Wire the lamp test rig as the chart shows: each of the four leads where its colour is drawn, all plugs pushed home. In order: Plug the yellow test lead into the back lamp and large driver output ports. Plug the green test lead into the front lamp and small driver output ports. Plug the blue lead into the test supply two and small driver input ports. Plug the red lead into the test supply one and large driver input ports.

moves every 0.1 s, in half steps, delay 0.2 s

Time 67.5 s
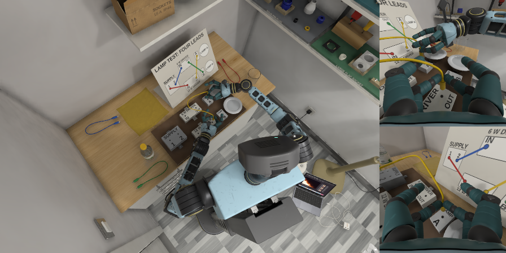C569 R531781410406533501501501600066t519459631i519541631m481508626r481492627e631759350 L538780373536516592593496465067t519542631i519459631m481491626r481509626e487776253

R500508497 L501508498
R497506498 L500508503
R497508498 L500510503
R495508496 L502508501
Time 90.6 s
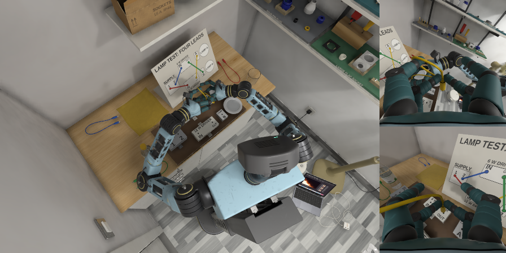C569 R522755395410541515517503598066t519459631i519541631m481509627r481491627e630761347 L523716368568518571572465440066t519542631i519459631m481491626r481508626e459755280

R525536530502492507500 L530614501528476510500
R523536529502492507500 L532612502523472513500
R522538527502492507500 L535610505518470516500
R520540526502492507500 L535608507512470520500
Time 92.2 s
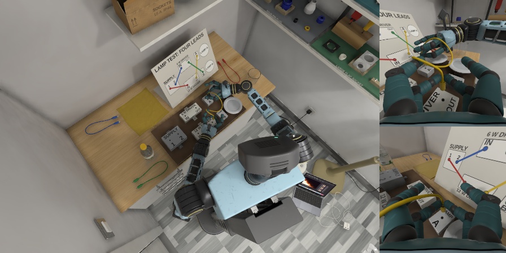C569 R531781411404528501501500600066t519459631i519541631m481509627r481491627e624764345 L539780374535507594594501465066t519542631i519459631m481491626r481508626e497777249

R507512495498500493500 L496510486499500502500
R511522493497500488500 L493522474
R511522493 L493522474
R504512495499500494500 L497514485
R500508497 L500508497
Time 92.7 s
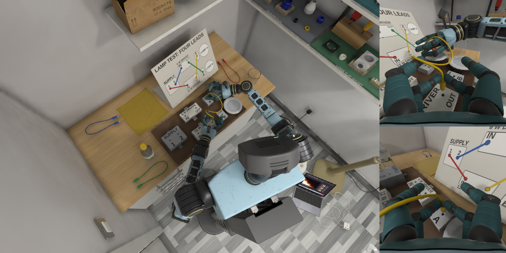C569 R532784410405533500501502600066t519459631i519541631m481509627r481492627e625764345 L538783371535508593594501465066t519542631i519459631m481491626r481508626e496777247

R497506498 L500508503
R497508498 L501508506
R497508498 L502508504
R497508498 L503508502
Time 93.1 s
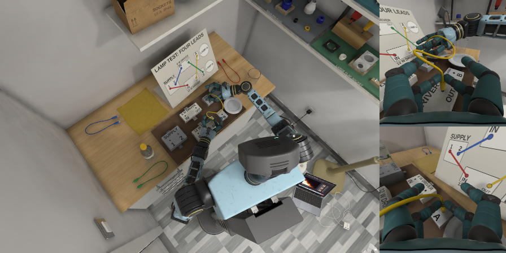C569 R532786410406534500501502600066t519459631i519541631m481509627r481492627e625764345 L538785371535508593594501465066t519542631i519459631m481491626r481509626e495777246

R497508498 L503508502
R497508498 L502508501
R498512499 L498512499
R500514500 L497514498
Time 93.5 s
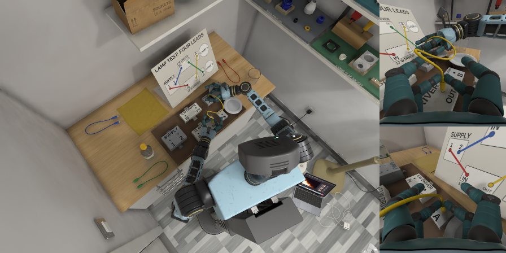C569 R532787410406534500501502600066t519459631i519541631m481509627r481491627e624764345 L538786372535507594594501465066t519542631i519459631m481491626r481508626e495777247

R500514500 L497516498
R500512500
hold
L500510500497502500500
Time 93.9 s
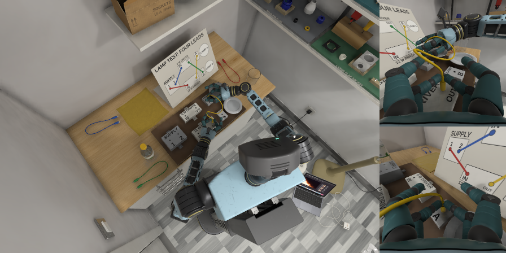C569 R532788410406534500501502600066t519459631i519541631m481509627r481491627e623764345 L538787371535507594594501465066t519542631i519459631m481491626r481508626e495777248

hold
hold
R498514499 L497514500
R499516502 L497516500
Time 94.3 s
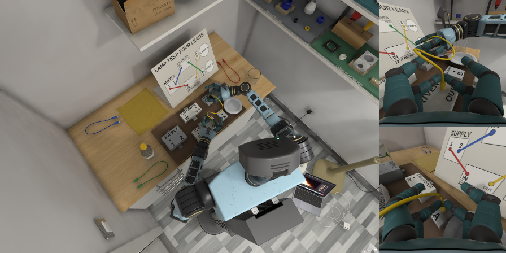C569 R532788410406534500501501600066t519459631i519541631m481509627r481491627e623764345 L538787371535507593594501465066t519542631i519459631m481491626r481508626e494777248

R499520502 L497520500
R499522502 L499522502
R498520503 L498520503
R499520502 L497520500
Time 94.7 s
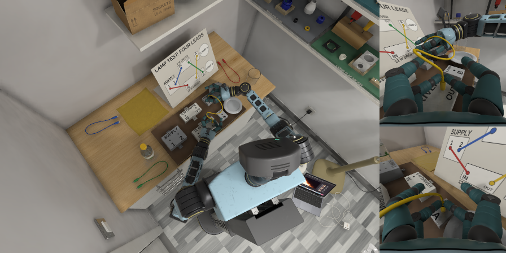C569 R532790410406534500501501600066t519459631i519541631m481509627r481491627e623764345 L538788371535507593593501465066t519542631i519459631m481491626r481508626e494777249

L496522502
R498520503
L496520502
hold
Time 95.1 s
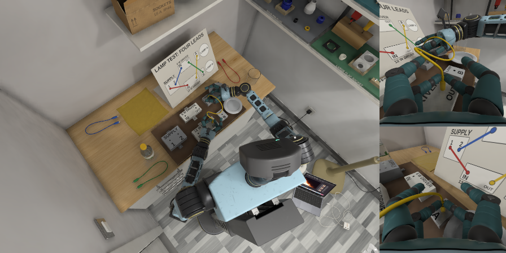C569 R532790410406533501501501600066t519459631i519541631m481509627r481491627e622764345 L538788372535506593594501465066t519542631i519459631m481491626r481509626e493777249

hold
R499514502 L497514500
R498508499 L497508498
R500504497 L498502496
R501498496 L499498494
L498498493
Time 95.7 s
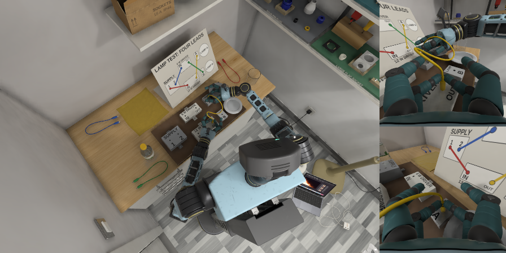C569 R532790410406534501501501600066t519459631i519541631m481509627r481491627e623765345 L538788372535507593593501464066t519542631i519459631m481491626r481509626e494777249

hold
hold
L499500494
hold
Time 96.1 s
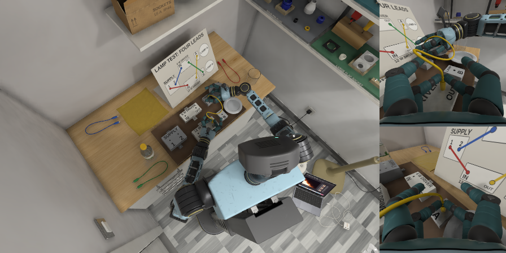C569 R532789410406534500501502600066t519459631i519541631m481509627r481491627e624765345 L538788371535508593593501464066t519542631i519459631m481491626r481509626e494777248

Rt500506500i500494500m500509504r500492504 Lt500499496i500501493m500493502r500507502
Rt500512500i500488500 Lt500489485i500512482m500465504r500535504
Rt500512500 Lt500487482i500512482
Rt500504499i500493499m500496499r500504499 Lt500489485i500511486
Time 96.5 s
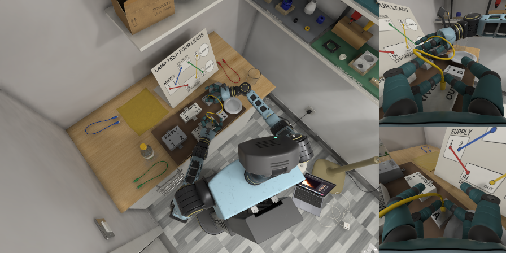C569 R532789410406534500501502600065t519460631i519540631m481510627r481491628e624765344 L538788371535508593593501464066t519541630i519459630m481491626r481509626e494777247

Rt500504500i500495500m500510501r500490501 Lt500498495i500500497m500490497r500510497
Rt500503500m500511501r500488501 Lt500499501i500505499m500511491r500489491
R500498497r500487501 Lt500498498i500502497m500502492r500498492
Lm500511484r500489484
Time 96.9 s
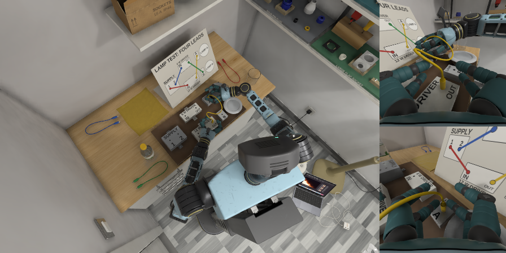C569 R532790410406534500501502600043t519471631i519529631m481518630r481483631e624765344 L538788371535508593593501464041t519529613i519471614m481459629r481541629e494777247

Ri500499500 Lm500507486r500493486
Lm500508489r500492489
Lt500493496i500510495m500507499r500493499
Lt500500499i500500499m500502498r500499498
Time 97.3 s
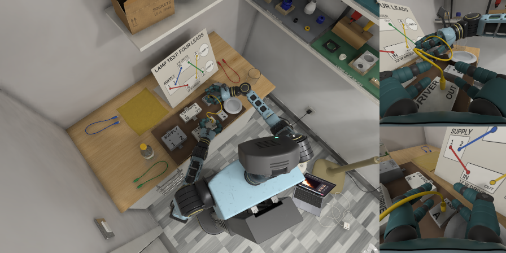C569 R532790410406534500501502600039t519473631i519528631m481526631r481474631e624765344 L538788371535508593593501464036t519526611i519474611m481471614r481529614e494777247

Lt500496498i500506497m500507497r500493497
Lt500504502i500496502m500499497r500501497
R501498498
R510494497e512494504 L497498490
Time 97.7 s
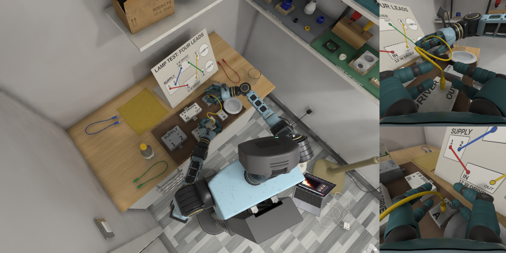C569 R532790410406534500501502600039t519473631i519527631m481526631r481473631e624765344 L538788371535508593593501464028t519523609i519478608m481477611r481523611e494777247

R522490497 L493498479t500501500
R547482496 L487496459
R567474497 L480494441i500499500
R581470498 L476490430
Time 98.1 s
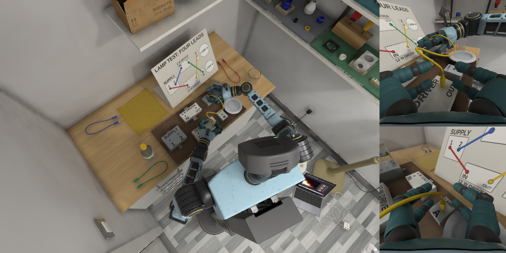C569 R534789410406534501501502600038t519473631i519527631m481526631r481473631e626764345 L537788369535508593593501464035t519526610i519475610m481474610r481526610e493776246

R584470497 L475490429
R585470499 L473490430
R585470499 L473488430
R585470499 L473488430
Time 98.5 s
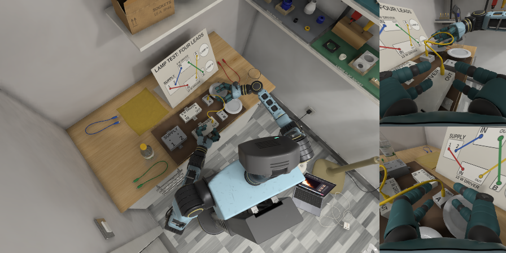C569 R547784410406534501501502600038t519473631i519527631m481526631r481473631e635763342 L534787359535508593593501464035t519526610i519474610m481474610r481526610e489773236

R585470496 L473486430
R585470496 L473484430
R581472498 L477482433
R565478498 L481486447
